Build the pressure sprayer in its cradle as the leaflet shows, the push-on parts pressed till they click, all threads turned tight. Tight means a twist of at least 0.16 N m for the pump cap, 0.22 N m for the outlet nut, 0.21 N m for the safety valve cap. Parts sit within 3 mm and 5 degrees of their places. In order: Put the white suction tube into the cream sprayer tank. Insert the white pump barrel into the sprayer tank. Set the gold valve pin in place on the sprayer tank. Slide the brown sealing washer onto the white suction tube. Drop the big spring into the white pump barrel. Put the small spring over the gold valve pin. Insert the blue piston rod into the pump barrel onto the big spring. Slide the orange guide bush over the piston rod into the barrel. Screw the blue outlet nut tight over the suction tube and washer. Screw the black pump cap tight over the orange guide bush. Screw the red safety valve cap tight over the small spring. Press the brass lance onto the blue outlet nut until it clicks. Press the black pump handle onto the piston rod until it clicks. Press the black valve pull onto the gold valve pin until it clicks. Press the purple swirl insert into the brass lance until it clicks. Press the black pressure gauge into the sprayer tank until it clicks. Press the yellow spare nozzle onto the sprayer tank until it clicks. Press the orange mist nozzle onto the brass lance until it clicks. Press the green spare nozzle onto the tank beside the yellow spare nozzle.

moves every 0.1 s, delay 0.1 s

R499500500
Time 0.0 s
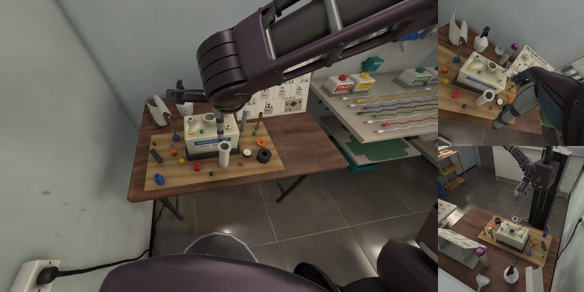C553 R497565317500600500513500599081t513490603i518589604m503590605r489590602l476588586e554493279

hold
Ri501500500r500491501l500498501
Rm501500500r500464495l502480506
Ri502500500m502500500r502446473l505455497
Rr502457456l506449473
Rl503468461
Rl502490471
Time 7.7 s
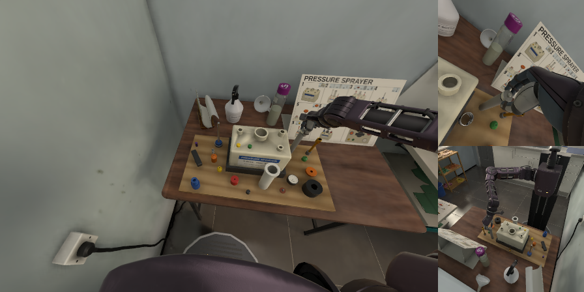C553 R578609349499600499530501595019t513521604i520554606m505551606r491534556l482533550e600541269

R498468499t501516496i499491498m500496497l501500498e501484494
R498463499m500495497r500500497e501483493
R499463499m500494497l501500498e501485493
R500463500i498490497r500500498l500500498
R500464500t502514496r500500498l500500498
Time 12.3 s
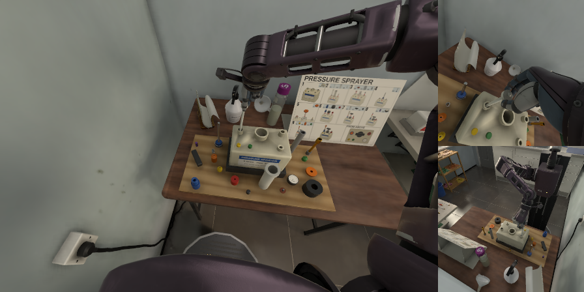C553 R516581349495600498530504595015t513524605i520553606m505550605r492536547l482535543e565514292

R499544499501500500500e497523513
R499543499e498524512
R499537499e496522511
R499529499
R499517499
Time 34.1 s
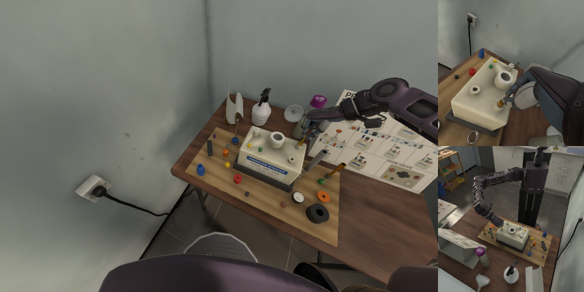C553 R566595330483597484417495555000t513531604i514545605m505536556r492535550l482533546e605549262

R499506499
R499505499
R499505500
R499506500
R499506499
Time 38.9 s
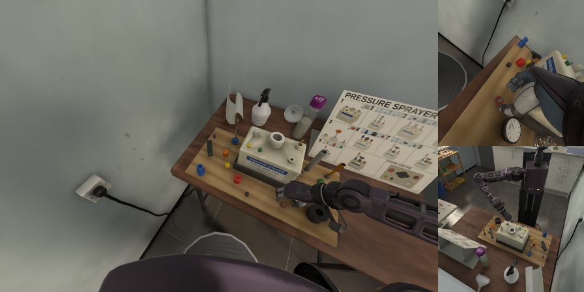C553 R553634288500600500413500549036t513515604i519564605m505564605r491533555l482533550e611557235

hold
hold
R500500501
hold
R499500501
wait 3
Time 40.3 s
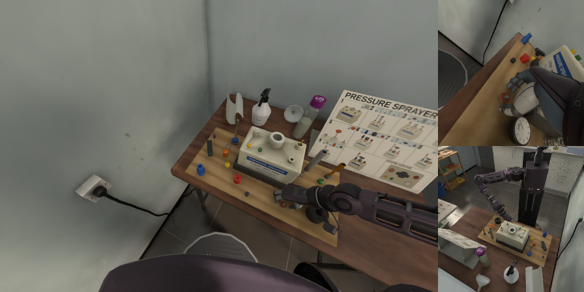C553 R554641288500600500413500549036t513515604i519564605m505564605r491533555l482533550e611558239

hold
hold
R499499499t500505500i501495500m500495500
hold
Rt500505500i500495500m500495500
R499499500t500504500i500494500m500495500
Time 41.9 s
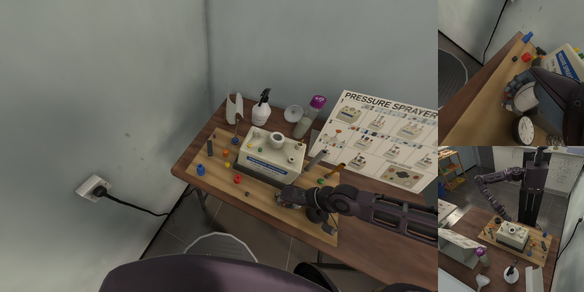C553 R554642288500600500413500549015t513525604i520552606m505553605r492533553l482533549e610559240

R499462500r500500498
R498451500501501500500r500500498l500500498
R496443504500505500500
R494442510500509500500r500500498l500500498
R490447523500512500500
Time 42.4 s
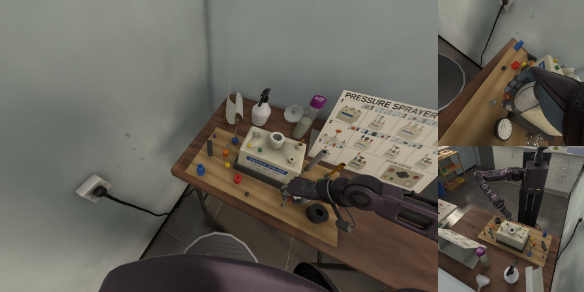C553 R553621289500600501415500553015t513524604i520551605m505552605r492533551l483533546e612553230

R485455535500514500500
R480464546499515500500r499501498l500501499
R478473552499515500500
R477479555500515500500
R477483555501514500500
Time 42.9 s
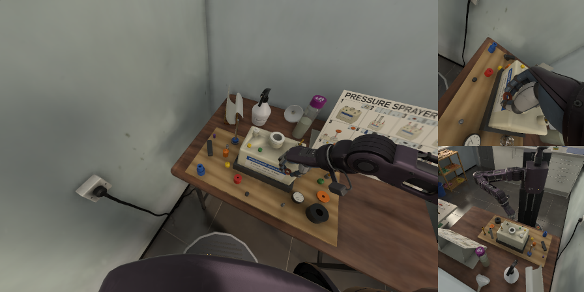C553 R545602308500600499430501571015t513524604i520551605m505552605r492534548l482534544e609550250

R477485556501514500500r500501499l500501499
R476486556501515500500e475485553
R476488557501515500500
R477491555501515500500
R481502544500512500500
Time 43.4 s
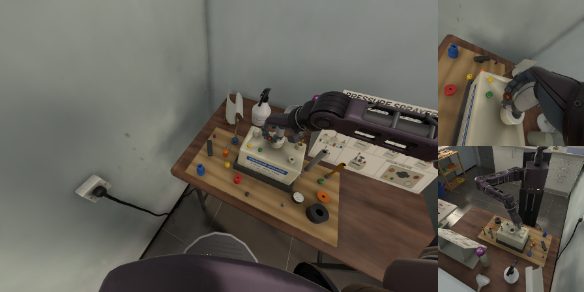C553 R535595335500600500448500586015t513524604i520551605m505552605r492535547l482535543e597545275

R486511532500510500500r500501500
R493512517501506500500
hold
hold
hold
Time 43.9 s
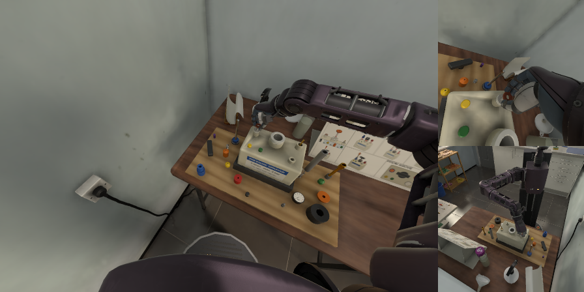C553 R530598346500600500459500591015t513524604i520551605m505552605r492536547l482535543e592547282

hold
hold
R499500499
R499500498
hold
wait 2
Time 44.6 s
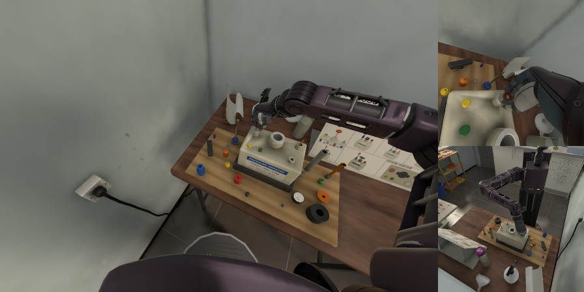C553 R530598346500600500459500591015t513524604i520551605m505552605r492536547l482535543e592547282

R499500500
R498501501
R497502502499500500500
R497503501
R498504500
R499504499
R499504499
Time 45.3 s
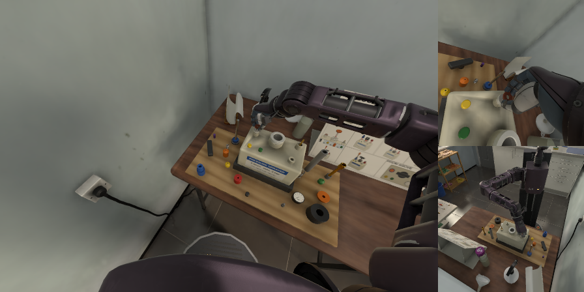C553 R530600347500600499459500591015t513524604i520551605m505552605r492536547l482535543e591548283

R499505500
R499505500i500497500
R499505499
R499503499
hold
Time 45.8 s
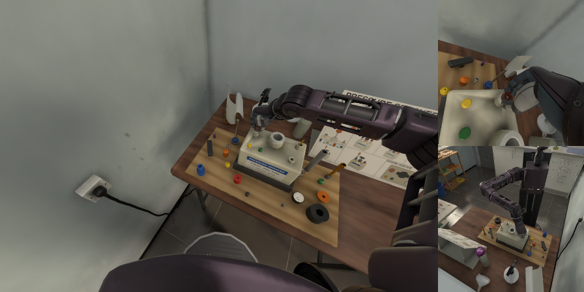C553 R530602347500600500459500591015t513524604i520551606m505552605r492536547l482535543e591549283

R499500500
hold
hold
Rt500505499i499498499m500497499
Rt500499500i500499500m500499500
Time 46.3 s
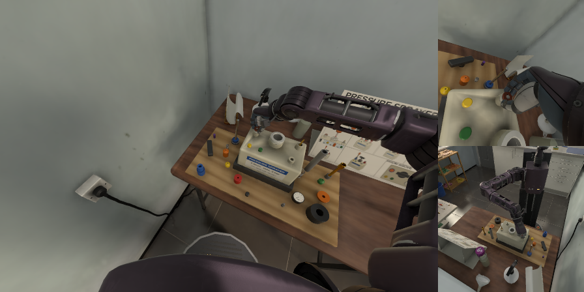C553 R530602347500600499459500591015t513524604i521551606m505552605r492536547l482535543e591550283

Rt500498500i500502500m500502500
Rt500496500i500505500m500504500
Rt500490500i501514500m500512500r500500501l500500501
R500497499500501500500i500512500m500511500r500497503l500499503
R504484496500504500500t500495500r500499505l500499502
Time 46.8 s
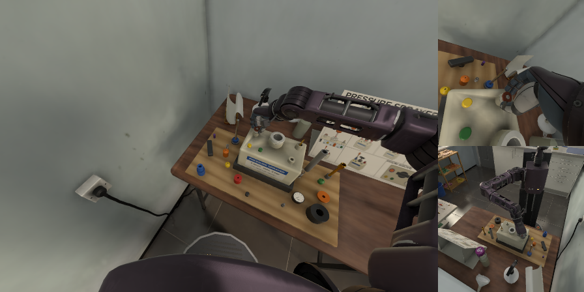C553 R530602347500600499459500591031t513517605i521560606m505560606r492535548l482535544e591549283

R510471492501509500500m500502500r500499503l501499504e507483491
R523471485501514500500r500500502l500500503
R536482478500518499500r500500502
R544492474500521500500i499499500
R546497473500521500500r500500502l500500501
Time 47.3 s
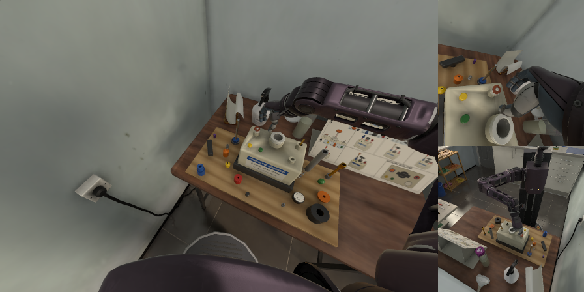C553 R541593341500600500478500598039t513514605i520565606m505565606r492534553l482534548e599544272

R546499472500521500500r500500502
R545500472499521499500r500500502l501499502
R545500473499521499500
R545501474500521499500e514501461
R543507475500521500500
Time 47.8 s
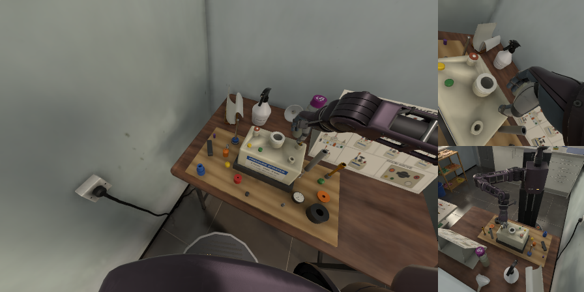C553 R561592329500600500510500600038t513514605i520564606m505565606r492534555l482533550e607546257

R539516476500520500500
R528532483500517500500
R516546490500513499500
R505555497499507499500
R501558500
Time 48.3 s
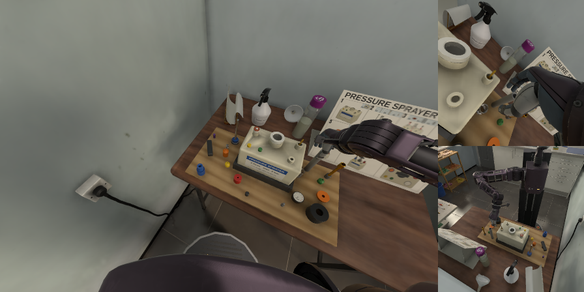C553 R577603320500600501539499592038t513514605i520564606m505565606r492534555l482533550e610550245

R499553500
R499545500e497512510
R499527499e498507506
R499511500e499502503
hold
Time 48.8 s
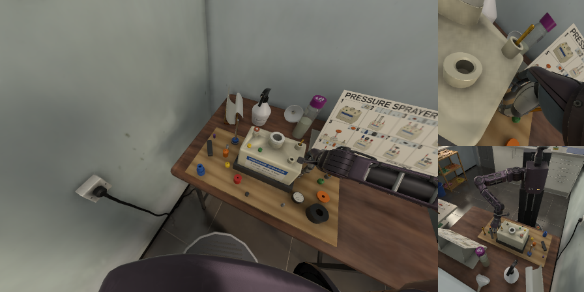C553 R578627319500600500541500591038t513514605i520564606m505565606r492534555l482533550e609557250

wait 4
R499499500
hold
R499499501
hold
hold
hold
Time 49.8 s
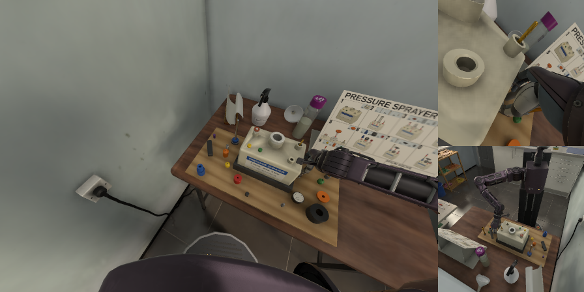C553 R578627320500600500541500591038t513514605i520564606m505565606r492534555l482533550e609557250

R499510499500501500500
R498520498
R498525498
R499522499
R500514500
hold
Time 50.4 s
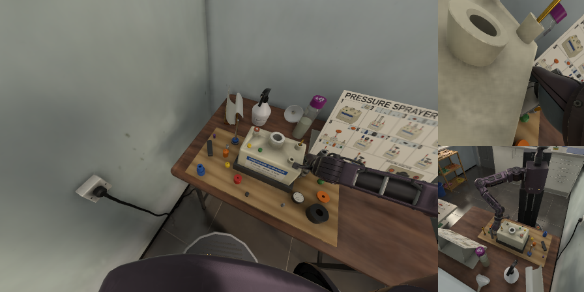C553 R577636319500600500542500591038t513514605i520564606m505565606r492534555l482533550e607561252

hold
R499499499
hold
Rt500505500i500493500m500494500
hold
Rt500505500i500493500m500494500
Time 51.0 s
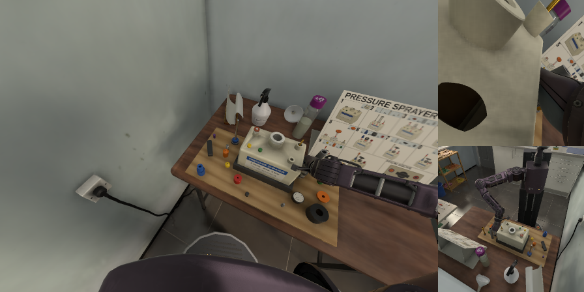C553 R577637319500600500542500591033t513516605i520561606m505562606r492534555l482533550e607561252

Rt500505500i500493500m500494500
Rt500504500i500493500m500494500
Rt500499500i500498500m500494500
Rt500505499i500496499m500498499
Rt501511498i499495498m500498498r500500499l500500499
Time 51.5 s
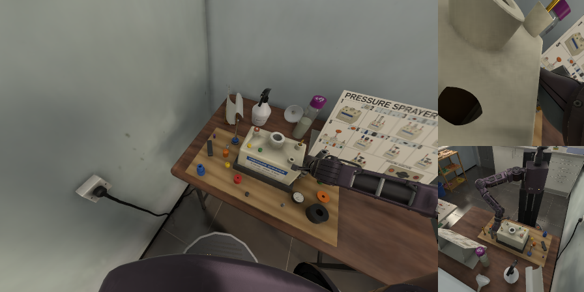C553 R578637319500600500542500591025t513517605i520554606m506554606r492534555l482533550e608561252

R499494500t501516496i499493497m500497497r500500497l500500498
R499483500m499495498
R499468500i499493498l501500498
R499454499r500500498l501500498
R500444499m500494498r500500498
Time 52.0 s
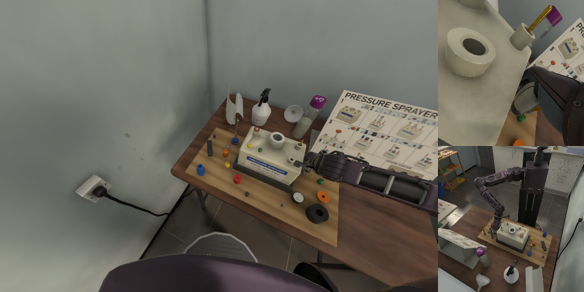C553 R578626319500600500542500591022t512520604i520555606m505556605r492534552l483533547e609557249

R499440499e505479486
R498439500i499492498r500500498l500500498e504480489
R497439501
R492441504500500500500
R482445509r500501498l500500498
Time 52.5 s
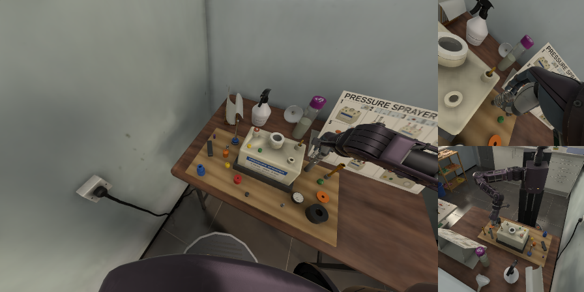C553 R577601319500600500542500591022t512520604i520554606m505556605r492534550l482533545e610551245

R468456517e491476532
R456471523e483468546
R449486528500500500500e475461552
R446498529r499501499l500501500e467463554
R452509525e466468547
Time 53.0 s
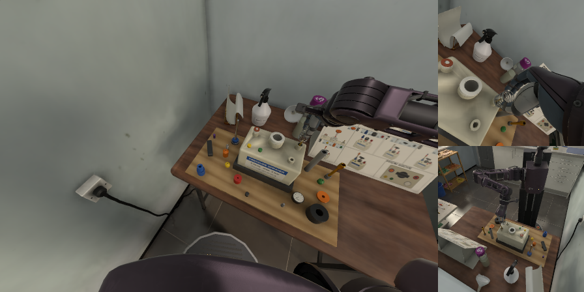C553 R557585330500600500542500591022t512520604i520554606m505556605r492535548l482533543e601534266

R464517518e470478536
R478517510e480487522
R490510504e490495510
Rt502512498r500501499l500501499
hold
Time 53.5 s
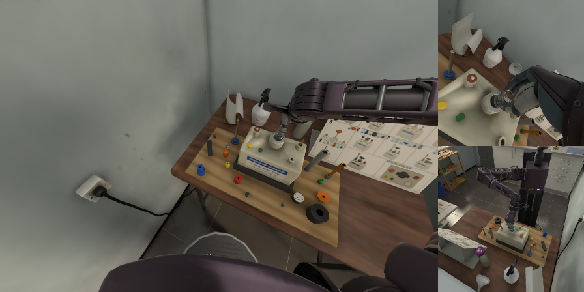C553 R547590336500600500542500591022t512520604i520554606m505556605r491535547l482534543e592527277

hold
hold
R499500500
R499500501
R498501502499500499500e496495503
R497502502498500498500e493492505
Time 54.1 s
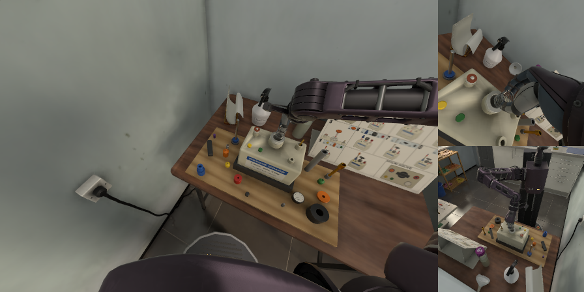C553 R547590336500600500542500591022t513520605i520554606m505555605r491536547l482535543e592527277

R498503501e493492504
R499505500e497497502
R500505499e499500501
R499505500
R498505500
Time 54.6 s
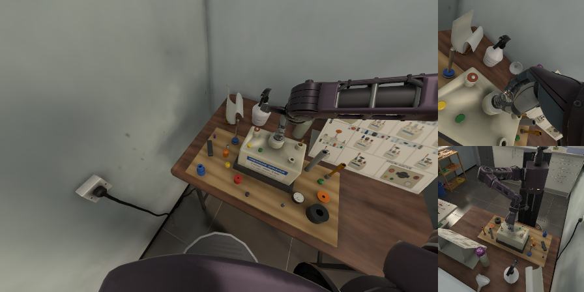C553 R547592336501600499542501591022t513520605i520554606m505555605r491536547l482535543e590525278

R498506499
R499506499
R499506499
R499505500
R499505499t502513497m500495498
